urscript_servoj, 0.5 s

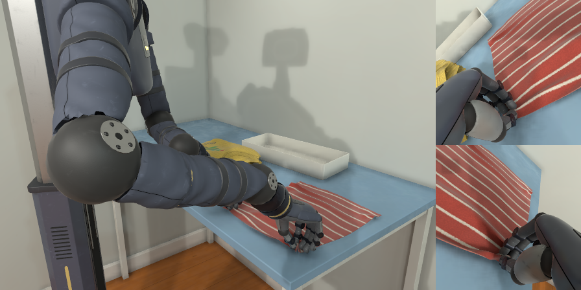R joints 2 59 -43 109 22 -28 30, 420 -254 14, 10 5 -99, 89 44 12, 0, tips 16 44 122, 21 57 125, 4 56 124, -12 52 122, -27 54 109. L joints 11 0 -78 94 -32 -105 97, 316 -57 12, 9 5 -99, -89 -44 -11, 0, tips 16 -44 121, 21 -58 124, 4 -60 124, -13 -60 121, -28 -62 109. Torso joints 804. Base. Camera 173 -854 442, 13 94 -30, 99 -15 -2
servoj([0.0394, 1.0215, -0.7584, 1.8943, 0.3858, -0.4845, 0.5268]) # right
rq_move(255) # right
set_thumb([0.016, 0.044, 0.122]) # right
set_index([0.021, 0.057, 0.125]) # right
set_middle([0.004, 0.056, 0.124]) # right
set_ring([-0.012, 0.052, 0.122]) # right
set_little([-0.027, 0.054, 0.109]) # right
servoj([0.1970, -0.0021, -1.3689, 1.6378, -0.5546, -1.8391, 1.6947]) # left
rq_move(254) # left
set_thumb([0.016, -0.044, 0.121]) # left
set_index([0.021, -0.058, 0.124]) # left
set_middle([0.004, -0.060, 0.124]) # left
set_ring([-0.013, -0.060, 0.121]) # left
set_little([-0.028, -0.062, 0.109]) # left
set_torso([0.804])
set_base([0.000, 0.000, 0.0000])

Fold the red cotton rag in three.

servoj([0.0426, 1.0180, -0.7633, 1.8860, 0.3889, -0.4824, 0.5229]) # right
set_thumb([0.019, 0.068, 0.110]) # right
set_index([0.020, 0.040, 0.118]) # right
set_middle([0.005, 0.049, 0.121]) # right
set_ring([-0.012, 0.051, 0.122]) # right
set_little([-0.027, 0.053, 0.109]) # right
servoj([0.2004, -0.0055, -1.3854, 1.6159, -0.5844, -1.8405, 1.7071]) # left
rq_move(253) # left
set_thumb([0.018, -0.059, 0.114]) # left
set_index([0.020, -0.047, 0.120]) # left
set_middle([0.004, -0.054, 0.123]) # left
set_ring([-0.013, -0.056, 0.122]) # left
set_little([-0.028, -0.058, 0.109]) # left
set_base([0.000, 0.000, 0.0004])
